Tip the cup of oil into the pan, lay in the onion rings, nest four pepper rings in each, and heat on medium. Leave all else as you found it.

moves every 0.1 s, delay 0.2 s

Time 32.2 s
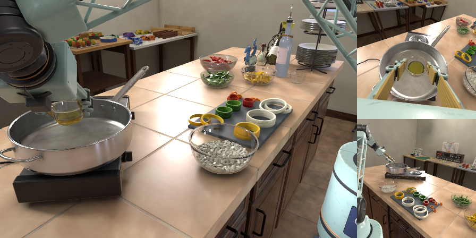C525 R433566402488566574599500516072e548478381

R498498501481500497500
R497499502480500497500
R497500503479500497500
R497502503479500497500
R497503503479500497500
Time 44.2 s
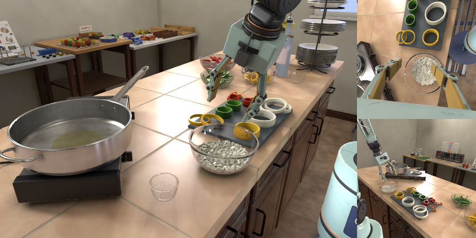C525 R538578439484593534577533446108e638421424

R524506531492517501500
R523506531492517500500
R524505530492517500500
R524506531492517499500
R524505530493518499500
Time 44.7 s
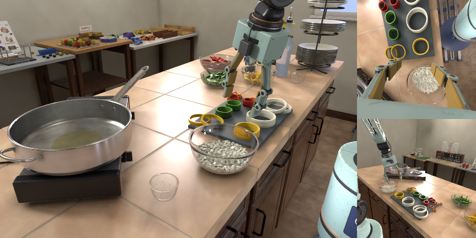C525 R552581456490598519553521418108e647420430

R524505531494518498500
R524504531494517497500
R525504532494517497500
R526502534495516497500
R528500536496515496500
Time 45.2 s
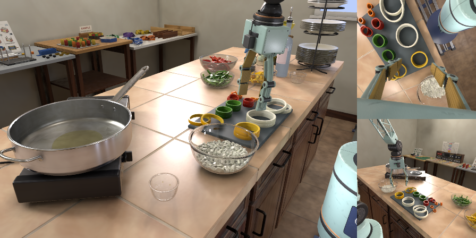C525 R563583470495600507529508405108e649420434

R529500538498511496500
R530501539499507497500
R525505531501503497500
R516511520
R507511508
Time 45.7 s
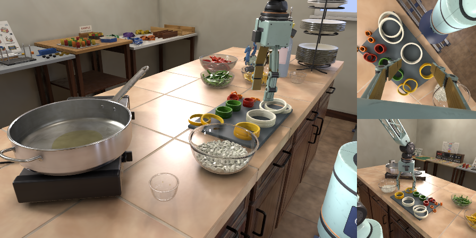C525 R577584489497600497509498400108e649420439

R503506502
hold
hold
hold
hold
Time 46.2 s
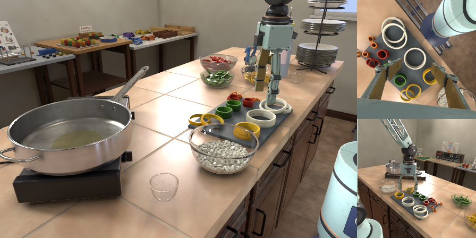C525 R580587493500600500509500400108e647420442

R500500501
hold
R500500501
hold
hold
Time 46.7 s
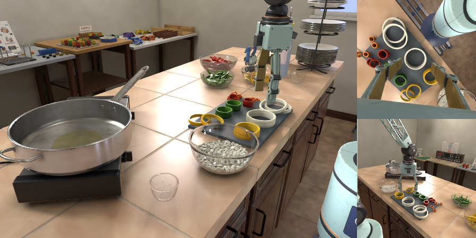C525 R580587493500600500509500400108e647420442

R500508501500500500517
R500517502
R500527503
R500532502501500499500
R500535502
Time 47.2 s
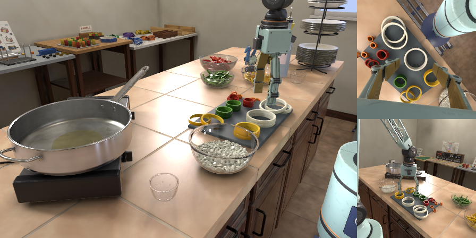C525 R580592494500600500509500400124e645421444

R500532502
R501525501
R500517500
R500508500
hold
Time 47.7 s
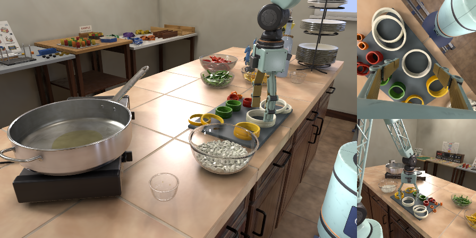C525 R580608494501600501509500400125e630425455

hold
R500500500
R500500500500500500479
hold
R500500500
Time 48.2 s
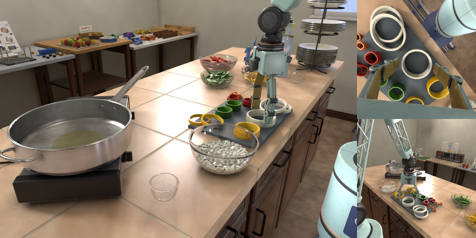C525 R580608494501600501509501400123e630425455

hold
R500499500
R497493499
R493484497
R482475491
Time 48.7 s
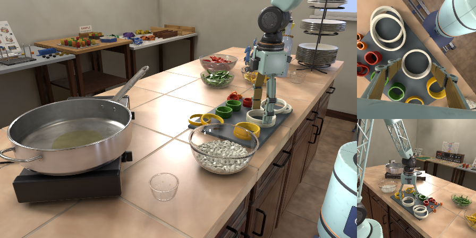C525 R580608494501600501509501400108e630425455

R471471486
R460472481
R455475480
R453478478
R452480477
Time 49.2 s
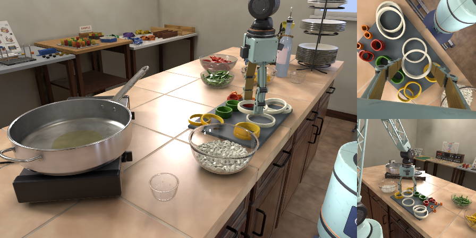C525 R564594487502600503509503400108e633423446

R451482476
R451483477
R451484477
R450484477498500502500
R449485477
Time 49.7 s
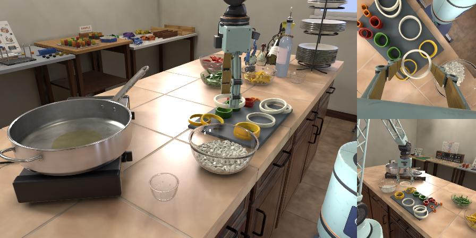C525 R542585477503600502509502400108e626424443

R450487477
R450487476
R450487476
R449488476
R449489476
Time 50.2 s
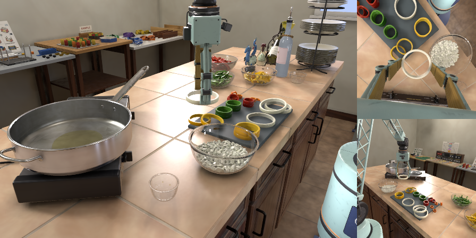C525 R514576463502600502509502400108e610429440

R449489476
R448489477
R449490477
R449491476
R449490476499500502500
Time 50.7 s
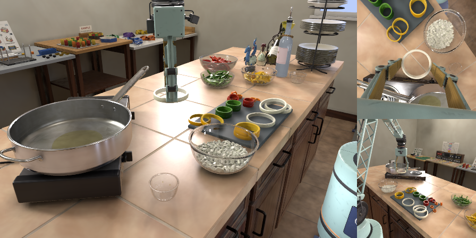C525 R491570453502600502509502400108e596434438

R449491476
R448492477
R448494477
R448496476499500502500
R448499476
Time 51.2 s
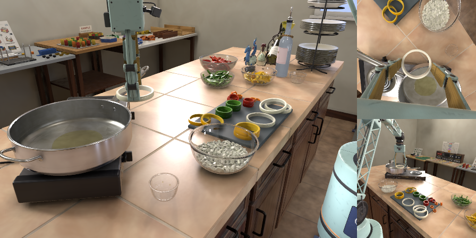C525 R465565440502600501509501400108e578444434

R447503476
R448508477
R449514477
R450519477499500503500
R452526478
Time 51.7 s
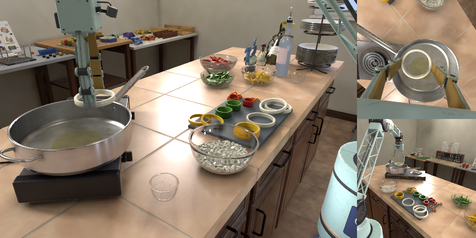C525 R439565428502600501508501400108e556460428

R455531480
R459535482
R464534484
R474529489
R484522494
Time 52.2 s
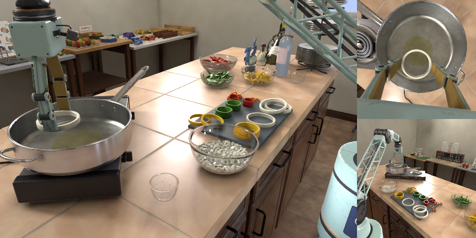C525 R417579417502600501508501400108e535483423

R493513498
hold
hold
hold
R496507499
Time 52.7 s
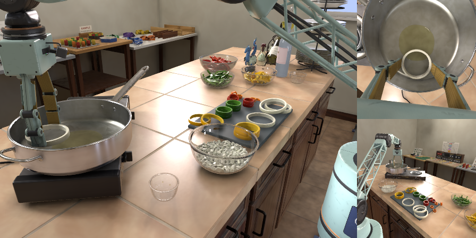C525 R411586415500600500508500400108e529492421

R493513498
R493516498
R497513499
R499506500
hold
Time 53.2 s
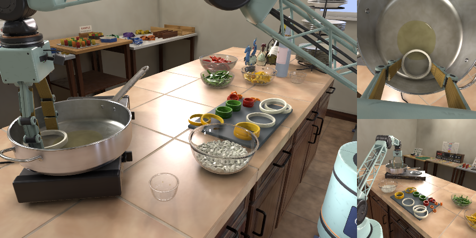C525 R409591414501600500508500400108e526496421

hold
hold
hold
hold
R500500500500500500517
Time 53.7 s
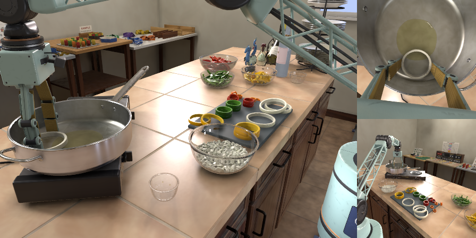C525 R409592414500600500508500400108e526496421

hold
hold
hold
hold
R501495501
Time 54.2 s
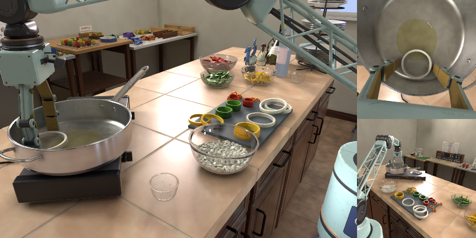C525 R409592414500600500508500400125e526496421

R503487502
R510475505
R519465508
R529460513
R535460517
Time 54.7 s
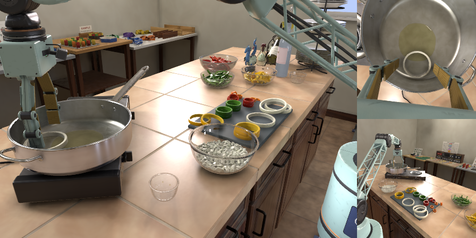C525 R412583416499600500508500400125e531489422

R542468520
R547477522
R551486523
R552492524
R552497525
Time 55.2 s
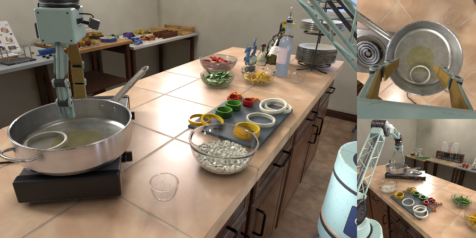C525 R434569426498600500509500400125e552464427

R552499525
R552502524
R552503524
R552504524
R552504525
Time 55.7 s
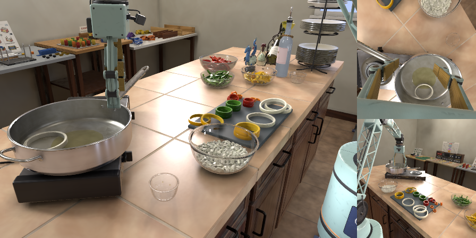C525 R461569439498600500509500400125e574446433

R552505525
R552505524
R552505524
R551504524
R551505525
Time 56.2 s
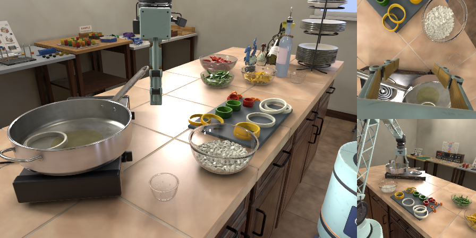C525 R485572450498600500508500400125e591437437

R551505525
R551505525
R552505524
R552505525
R552506525
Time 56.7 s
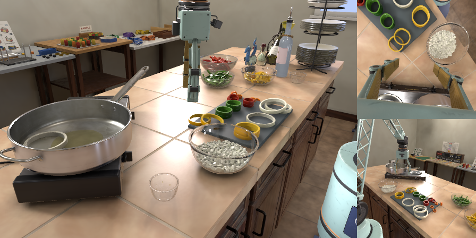C525 R514575464498600499509500400125e614427441

R551507525
R550509524
R551510524501500497500
R551511524
R550514524
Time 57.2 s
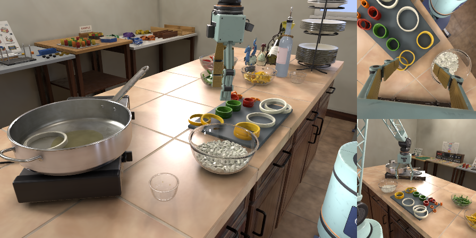C525 R538578475498600499509499400125e627424442

R549517524
R548521524
R547523523
R544526521
R540529520
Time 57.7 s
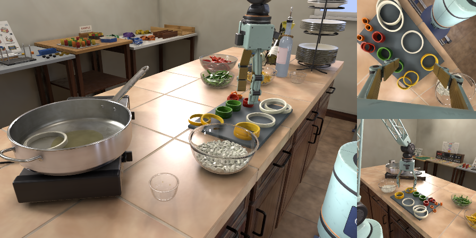C525 R564587487498600498509498400125e639422443

R530528516
R519523510
R508515505
hold
hold
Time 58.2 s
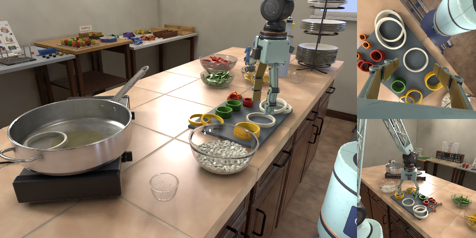C525 R580600494499600498509499400125e638422449

hold
R500501501
R500507501
R500513501
R499520501
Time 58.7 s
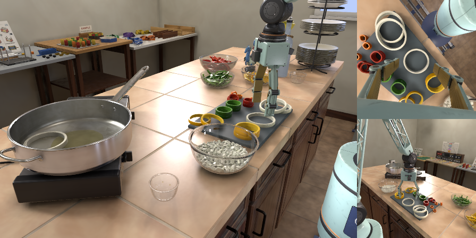C525 R580601494500600500509500400125e637423450

R500522501
R500520500
R500514500
R500507500
hold
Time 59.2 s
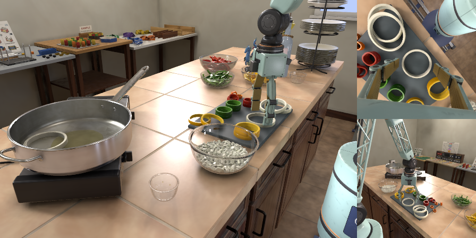C525 R580611494501600500508500400125e629425457

hold
hold
R500500500500500500479
hold
hold
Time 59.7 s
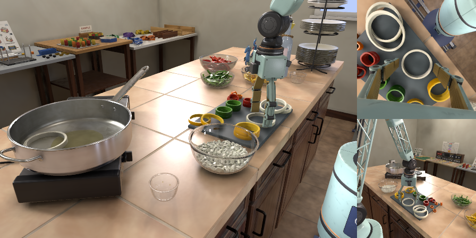C525 R580612495500600500508500400125e627426458

hold
hold
hold
R500499500
R498492499
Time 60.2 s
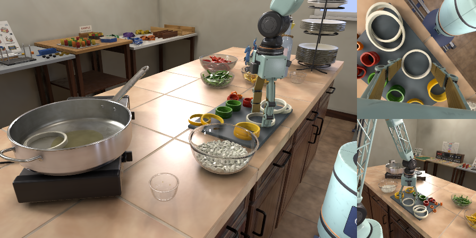C525 R580612495500600500508500400108e627426458

R494483496
R484472491
R474466485
R466464480
R461467477
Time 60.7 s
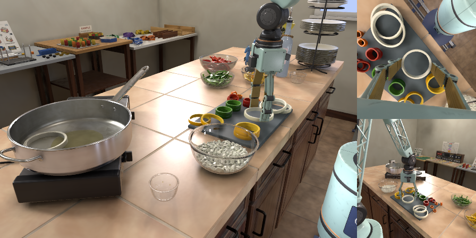C525 R576604492500600501508501400108e631424453

R457470475
R456472474
R455475474
R454477473
R453480473
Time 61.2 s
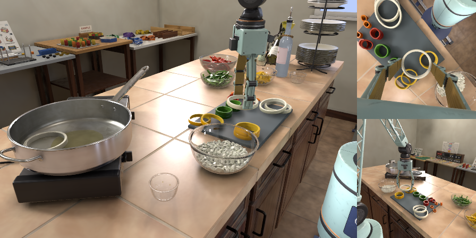C525 R553586479501600502508502400108e632422442

R452481472
R451483472
R451485472
R450486472
R450488471
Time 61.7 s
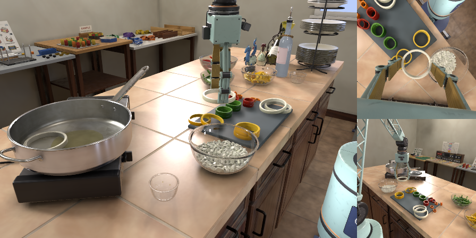C525 R529576465502600502508502400108e622425439

R450489471
R450491471
R449491472
R449492472
R450491471
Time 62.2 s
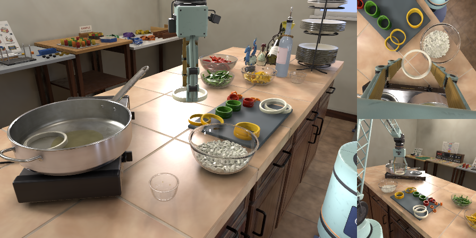C525 R503569450502600501508501400108e605430436

R450491471
R450492471
R449493471
R449494471
R449495471
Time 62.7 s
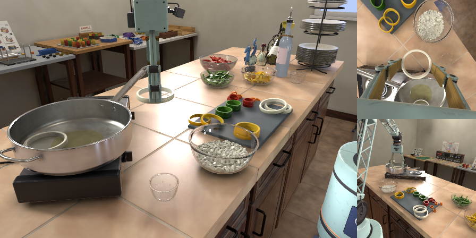C525 R481565437502600501508501400108e591436432

R449498472
R450502472
R456518475
R465534480
R477547488
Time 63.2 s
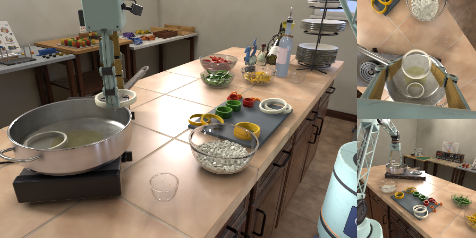C525 R455563422502600501508501400108e570449426

R488549495
R496541499
R499529500
R500513500
R500505500
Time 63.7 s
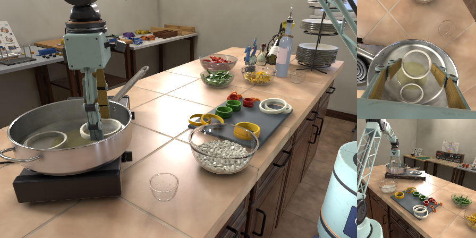C525 R447585418501600500509500400108e557460423

hold
hold
R503507501
R506512502
R506515502
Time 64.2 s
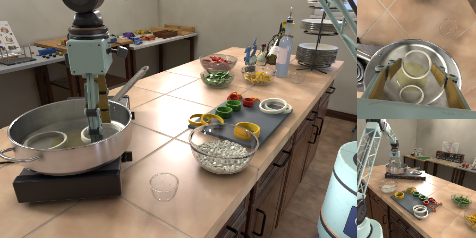C525 R447586418500600500509500400108e557459423

R503512501
R501508500
hold
hold
hold
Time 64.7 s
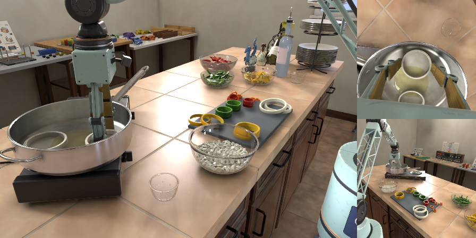C525 R449592418500600500508500400108e556460423

hold
hold
hold
R500500500500499500517
hold
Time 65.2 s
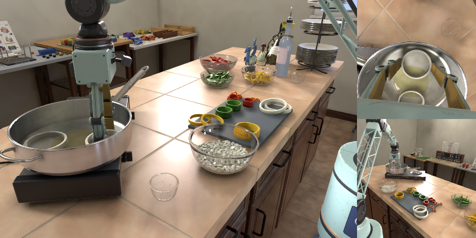C525 R449592418500600500509500400108e557460423

R500500500500500500500
hold
hold
hold
R500499500
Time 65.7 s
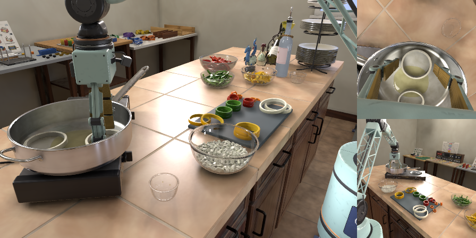C525 R449592418500600500509500400125e557460423

R500492500
R501481501
R503466502500501500500
R506457504500502500500
R513452509501505499500
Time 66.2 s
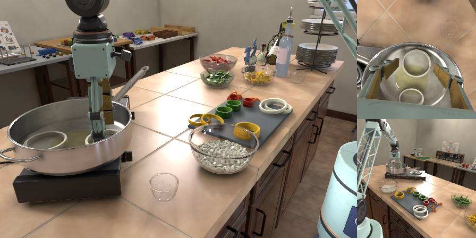C525 R449585418500600500509500400125e559457424

R520452514501508498500
R529460521501511498500
R537471526501513497500
R543483530501515497500
R546493532502516497500
